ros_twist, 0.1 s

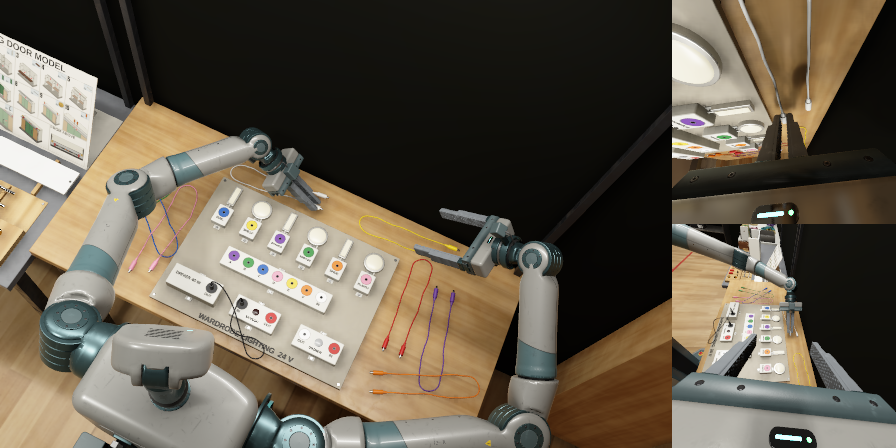R 629 -310 388, 14 80 -58, 98 -17 0, 100. L 736 8 37, 2 -70 -71, 100 2 0, 10. Base. Camera -93 -246 1751, 42 9 -90, 42 -90 11

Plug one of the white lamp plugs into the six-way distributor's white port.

right_twist: {linear: {x: -0.004, y: 0.002, z: 0.003}, angular: {x: 0.00, y: 0.00, z: 0.00}}
right_gripper: {position: 0.100}
left_twist: {linear: {x: -0.093, y: -0.049, z: 0.247}, angular: {x: 0.50, y: -0.04, z: -0.69}}
left_gripper: {position: 0.000}
cmd_vel: {linear: {x: 0.000, y: 0.000}, angular: {z: 0.00}}
